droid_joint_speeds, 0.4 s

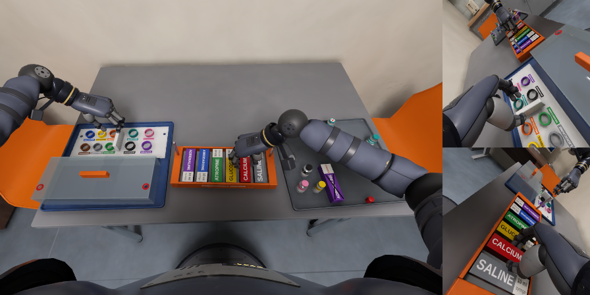R joints 40 40 -63 103 75 -60 -41, 436 -81 774, 2 -1 -100, 2 100 -1, 30, tips 15 23 124, 24 68 125, 6 68 125, -10 43 56, -22 42 51. L joints 53 51 -53 60 105 -83 -90, 549 370 822, 0 0 -100, -3 100 0, 34, tips 15 -23 124, 24 -71 125, 7 -71 125, -10 -40 66, -21 -39 59. Torso joints 678. Base. Head -1 58. Camera 119 -1 1376, 53 0 -85, -1 -100 0

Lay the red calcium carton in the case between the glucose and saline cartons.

[0.00, 0.00, 0.00, 0.00, 0.00, 0.00, 0.00, 0.61, 0.000, -0.022, 0.003, 0.000, 0.014, 0.001, 0.000, 0.020, 0.003, 0.000, 0.000, 0.000, 0.000, 0.000, 0.000, 0.00, 0.00, 0.00, 0.00, 0.00, 0.00, 0.00, 0.65, 0.000, 0.000, 0.000, 0.000, 0.000, 0.000, 0.000, 0.000, 0.000, 0.000, 0.000, 0.000, 0.000, 0.000, 0.000, 0.000, 0.000, 0.000, 0.000, 0.00, 0.00]
